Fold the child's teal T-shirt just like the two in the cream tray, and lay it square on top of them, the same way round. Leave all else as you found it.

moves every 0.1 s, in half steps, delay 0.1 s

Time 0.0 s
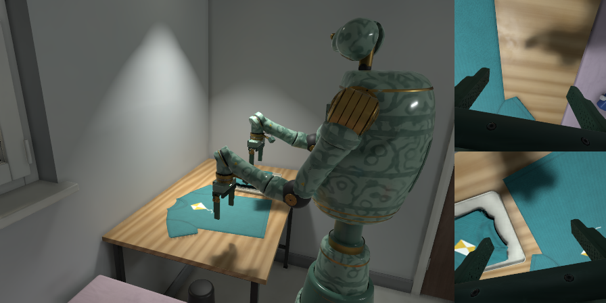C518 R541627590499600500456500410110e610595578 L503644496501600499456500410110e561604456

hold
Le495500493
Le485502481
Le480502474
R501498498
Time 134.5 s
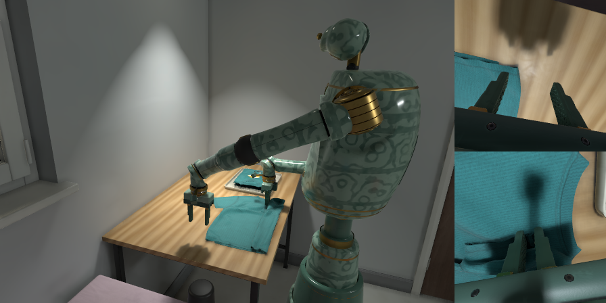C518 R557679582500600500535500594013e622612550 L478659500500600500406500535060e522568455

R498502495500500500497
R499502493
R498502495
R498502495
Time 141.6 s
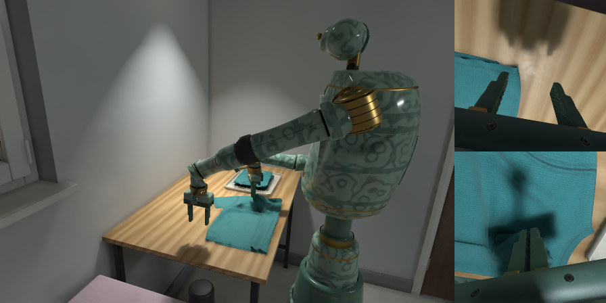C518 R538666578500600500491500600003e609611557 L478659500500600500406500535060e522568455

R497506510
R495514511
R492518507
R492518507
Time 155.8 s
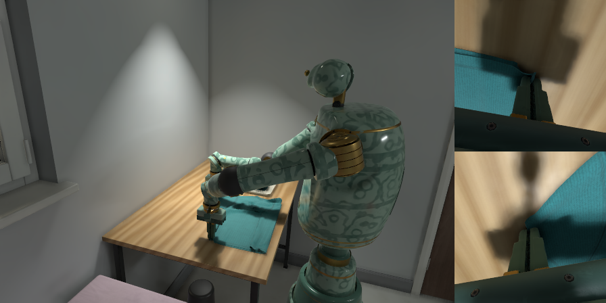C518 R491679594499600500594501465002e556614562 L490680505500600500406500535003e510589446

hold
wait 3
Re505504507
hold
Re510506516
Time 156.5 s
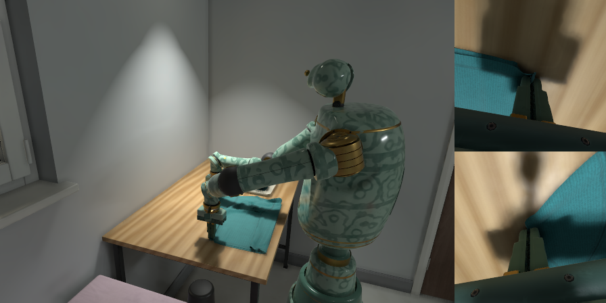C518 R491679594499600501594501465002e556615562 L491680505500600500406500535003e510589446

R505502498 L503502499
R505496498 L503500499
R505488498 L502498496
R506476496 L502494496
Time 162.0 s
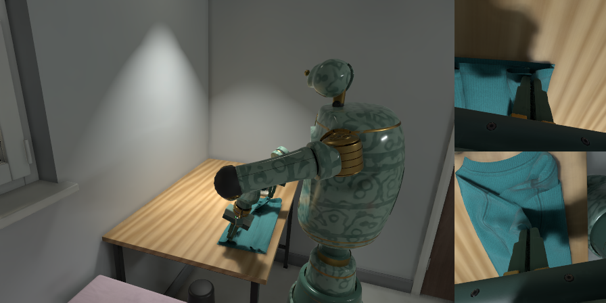C518 R559662570484599506592517466002e635636572 L509673497471595511411469533003e507584431

R513528497502500501500 L508506497
R513530497 L508506497
R512530499 L508506497
R510524498 L508506497
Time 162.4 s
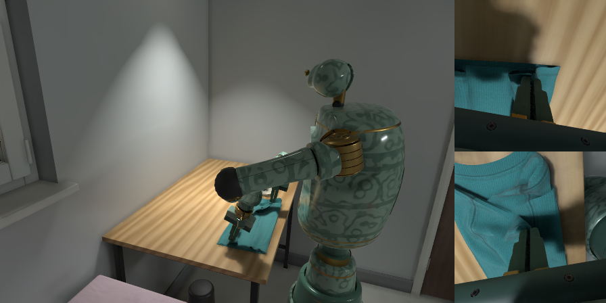C518 R562670569484598506592517466002e640637564 L511675496471595511411469533003e508585431

R508522497e513498484 L508506497
R505516498 L505504498
R504510502 L504502497
R502504501
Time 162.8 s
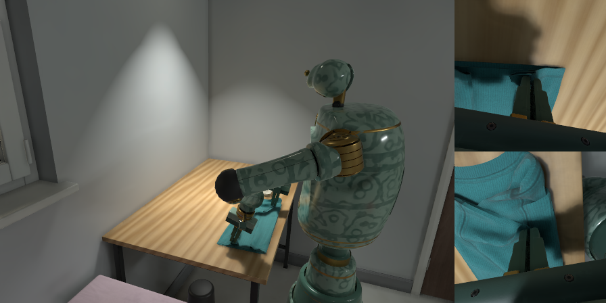C518 R563674569484598506592518466002e643636560 L512676495471595511411469533003e508587431

hold
hold
R500500500
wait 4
R504498497500500500507 L503500499500500500506
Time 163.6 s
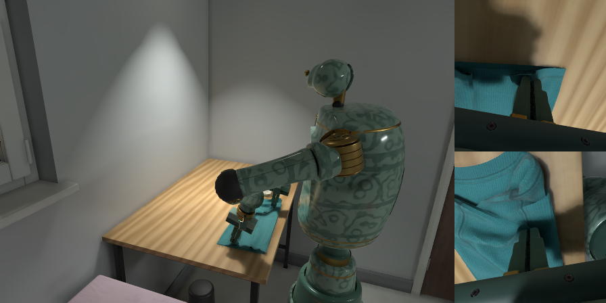C518 R563674569484598506592518466002e643636559 L512676495471595511411469533003e508587431

R508498497498500499525 L507498499500500500523
R512498495499500497500 L511498497
R513498496499500497527 L512498495
R513494496498500495500 L512494495497500496500
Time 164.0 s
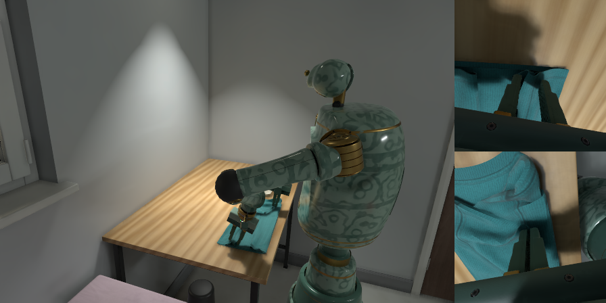C518 R565674568485599506593516466003e644636559 L514676495471595511411469533026e508587431

R511490497496500494528 L513490493497500492504
R509484496497500492500 L513484496497500492500
R509482496497500492500 L513482493497500492500
R506480496496500494500 L509480496497500492500
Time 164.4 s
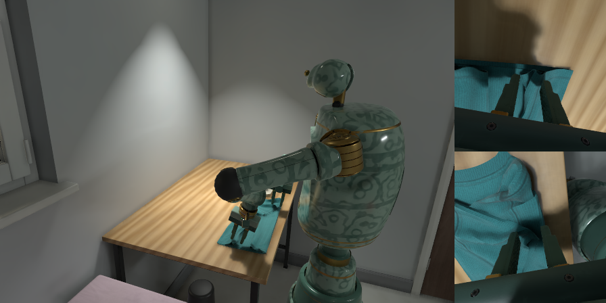C518 R567672567490599504593511466031e644636563 L517674494476597509410474534030e508585430

R504480500498500495500 L506480496497500492500
R503484499 L504484497496500494500
R501488498499500497500 L502488496497500496503
R500492500 L501492498
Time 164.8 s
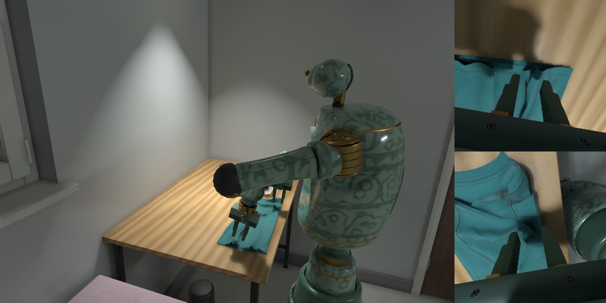C518 R568668567492600503594508466031e642635569 L518670493480598508408479534030e507582429

hold
hold
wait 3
B497502500
B490509500
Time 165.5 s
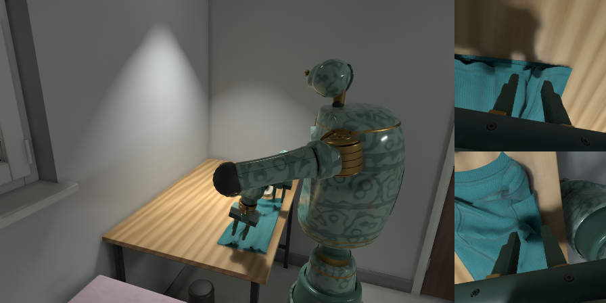C518 R568667567493600503594507465031e641635571 L518669493481598507408479534033e507581429

B482516500
R503496495500500500500 B476521500
B477520500
B484514500
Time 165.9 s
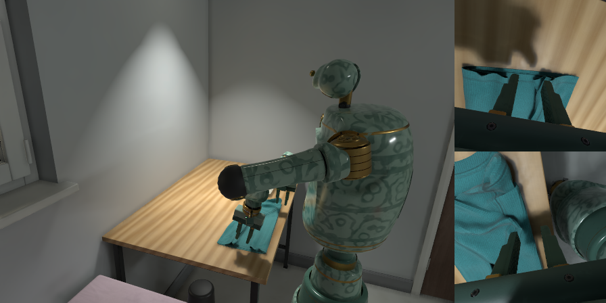C518 R571668562493600503594507465031e645635564 L521669487481598507408480534033e511581422

hold
R498502504
hold
hold
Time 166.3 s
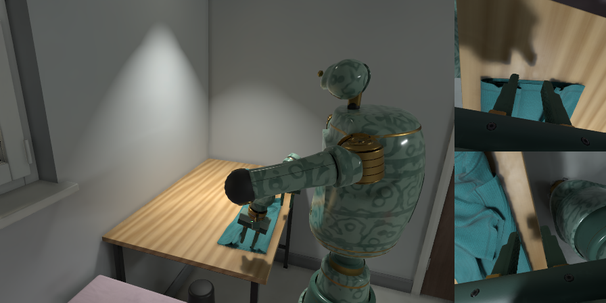C518 R576667556493600503594507465031e648635559 L525669481481598507408479534033e514581418

hold
R492494498500496500500 L503496499501496498500
R482490500501492498500 L504492500499490497500
R470484501499486497500 L508486502500484496500
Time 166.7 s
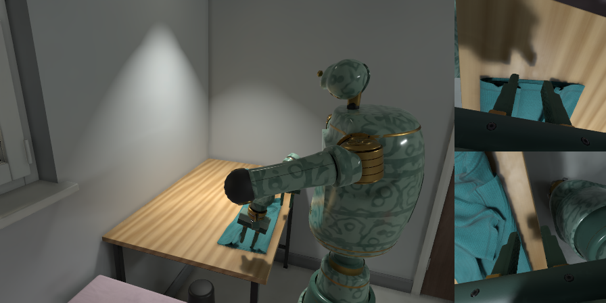C518 R575667555493600502594507466031e648635560 L526669481481598507408480533033e514581418

R463480497499482497503 L511482501501478494500
R454476494499476497500 L513480500502472492500
R446472492498474495500 L516478499503466490500
R441472488498472495500 L515478501501464489500
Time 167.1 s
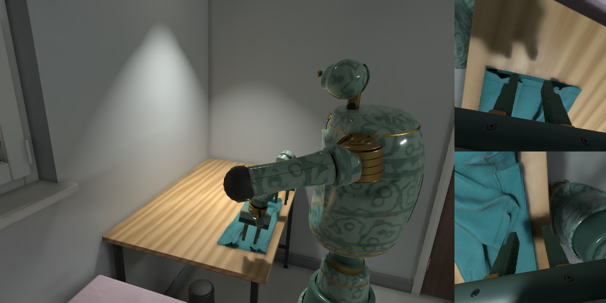C518 R568663555495600502598505479034e636634570 L528666481484599505403483519033e514579418

R442476486498472495500 L515482501501464489500
R445484481497470496500 L515486501501466489500
R445488476497470496500 L513490500503466490500
R445494472498470499500 L511496501502468492500
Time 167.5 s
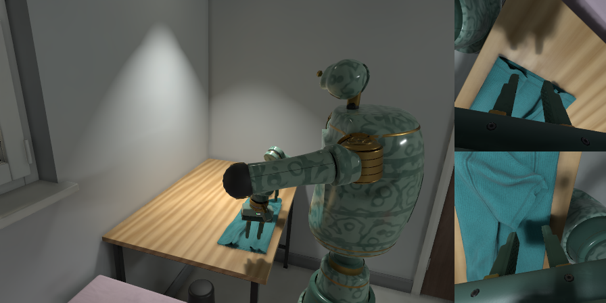C518 R557659553499600501600501496034e618631579 L530662482490599503401490496033e514577418

R444498469500470500500 L511500501501472494500
R444500465500470500500 L511500501500474496500
R441500461499470502500 L509500500499472497500
R439500457499470502500 L509500500499472497500
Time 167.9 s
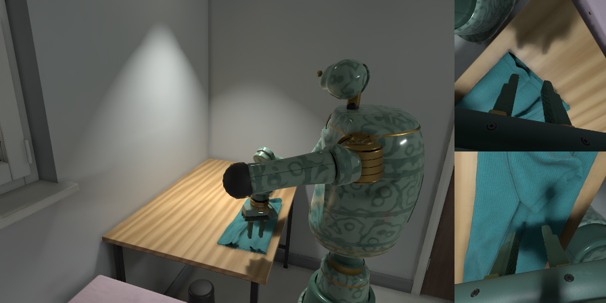C518 R544658546501600501598499521034e603630577 L533662482495600502404495472033e514577419

R439502453499470502500 L509500500501474498500
R440502451499468502500e440490464 L507500499501474498500
R442502447499468502500 L507500499501474498500
R442502446499470502500 L509502500500474496500
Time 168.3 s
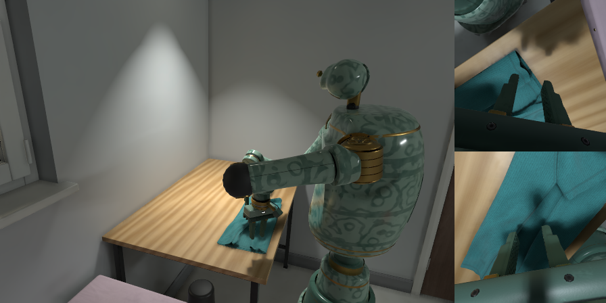C518 R532658537500600501592500540034e590628570 L534662482496600501410497456033e514577420

R444504442497470501500 L509502500500472496500
R449504442497470501500 L506502501499472497500
R452504444499470502500e460492439 L508502502501474498500
R456506441499470502500e467494433 L508502502501474498500
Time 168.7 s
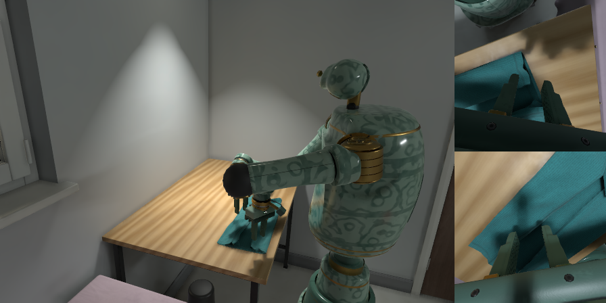C518 R519659525500600500579500561034e579626560 L536662482498600500423499437033e514578420

R460506441499470502500e474496428 L508502502502472496500
R465512441499468502500e479496426 L508508502499470497500
R468518443499468502500e487496426 L509514505500468500500
R470528444499468502500e488494427 L509522505500468500500
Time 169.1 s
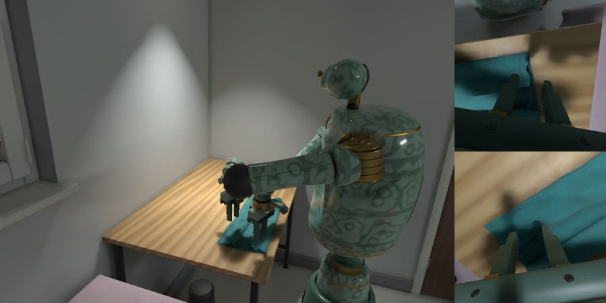C518 R511661512500600500563500578034e573624545 L537663482500600500437500422033e514579421

R472536445500468500500e489488434 L509528505500468500500
R475536451502472501500 L507530504500472500500
R480532460499476502500 L506526505500476500500
R486526470499482502500 L504520505502482501500
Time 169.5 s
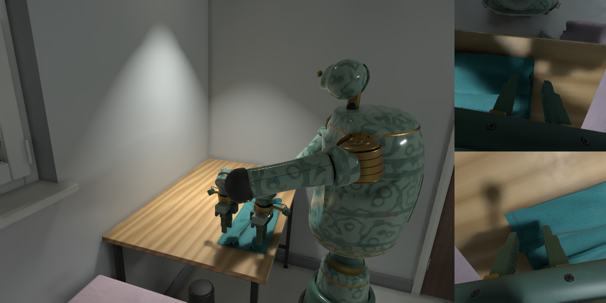C518 R504667501501600501544499590034e570621531 L539669483500600500456500410033e515583423

R491518478499488502500 L505514503502488501500
R495510488 L502506501500494500500
R498504495499498502500 L502502501
hold
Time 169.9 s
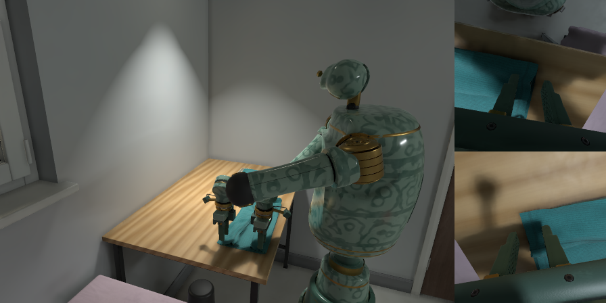C518 R502671496500600500535500594034e568619526 L540672484500600500465500406033e515586424

hold
hold
hold
R502508501503500499500 L500506500503500499500
R501516503 L502516501505500498500
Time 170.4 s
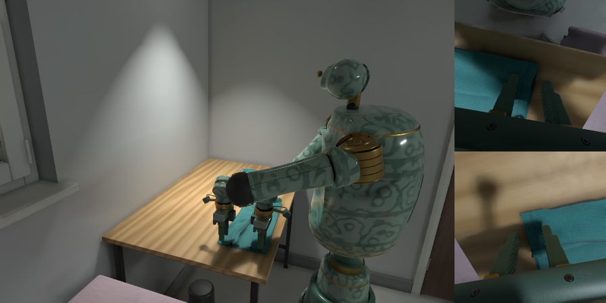C518 R502672496500600500535500594034e569620526 L540672484500600500465500406033e515586424

R500518500504500497500 L503520499
R500518500505500498500e492492498 L501520498504500497500
R499518502e490490502 L500520500505500498500
R500518504504500500500e493492501 L500518500
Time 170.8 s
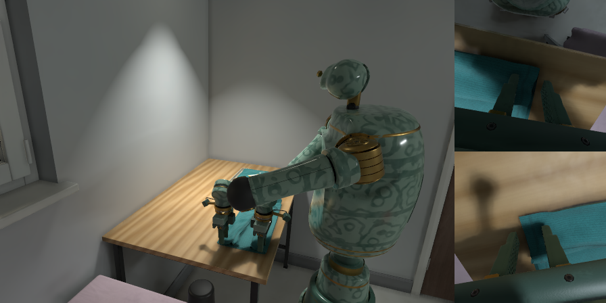C518 R502675496501600503535497594034e568618525 L540676484501600503465503406033e516589422

R502510501503500499500e496496498 L502510501503500499500
hold
hold
R500500500
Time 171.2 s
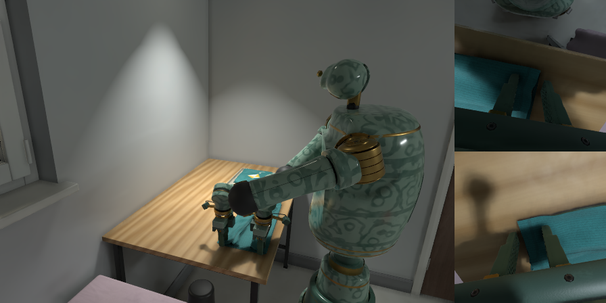C518 R502678497502600505535494594034e567617525 L540679484502600505465505406033e517591421

R500500500
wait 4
R499498502
hold
hold
